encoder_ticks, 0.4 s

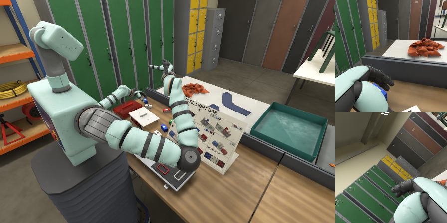R joints 37 62 -10 130 -110 34 -83, 412 -110 517, -5 99 12, 100 6 -4, 81, tips 13 -10 103, 18 89 104, 3 90 105. L joints 22 13 7 84 35 -60 64, 598 266 86, 40 -55 -73, -81 -59 0, 59, tips 13 -3 105, 18 -75 106, 3 -75 105. Torso joints 355. Base. Camera -142 -709 806, 59 57 -57, 69 -72 -1
2465,2751,1940,3526,800,2431,1100,81,13,-10,103,18,89,104,3,90,105,2299,2194,2125,3007,2445,1367,2775,59,13,-3,105,18,-75,106,3,-75,105,355,0,0,2048

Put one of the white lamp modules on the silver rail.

2466,2751,1940,3526,800,2431,1100,81,13,-10,103,18,89,104,3,90,105,2304,2198,2064,2914,2389,1489,2788,50,13,-6,105,18,-70,106,4,-67,105,354,0,0,2048
